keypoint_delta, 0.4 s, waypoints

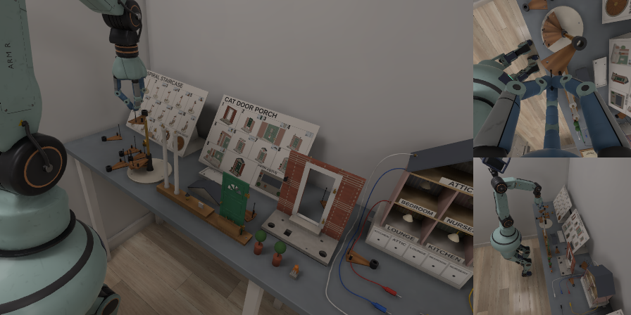R -288 319 777, 1 100 3, 99 -1 12, 0, tips 0 -8 146, 6 3 146, -8 4 146. Base. Camera 1418, 5 52 85, 100 -10 0

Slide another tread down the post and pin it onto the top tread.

R500513500500501500500501500t500507496i491494494m510493493 B500500500
